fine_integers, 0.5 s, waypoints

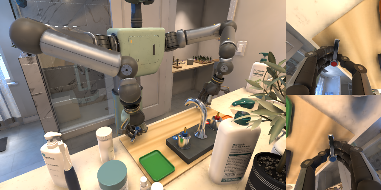R 395 -219 50, -24 19 -95, -79 -61 8, 7, tips 0 -16 144, 23 9 146, 0 9 146, -23 14 147. L 393 236 51, -25 -18 -95, 77 -63 -9, 7, tips 0 17 144, 23 -7 146, 0 -8 146, -23 -13 146. Base. Camera 863 -468 467, -77 48 -41, 53 85 -1
39525,-21902,5024,-27212,13604,4637,682,0,-1578,14433,2303,878,14632,0,874,14640,-2303,1391,14663,39283,23568,5131,27488,13284,-4738,684,0,1694,14390,2303,-726,14591,0,-760,14643,-2303,-1331,14630,0,0,0

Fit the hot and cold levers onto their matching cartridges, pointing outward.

40096,-21327,16672,-27108,14032,4411,0,0,965,13082,2303,-614,13943,0,-622,13945,-2303,-194,14044,40067,23089,16790,27388,13736,-4537,0,0,-709,13197,2303,569,13984,0,728,13926,-2303,52,14031,20,-10,-4
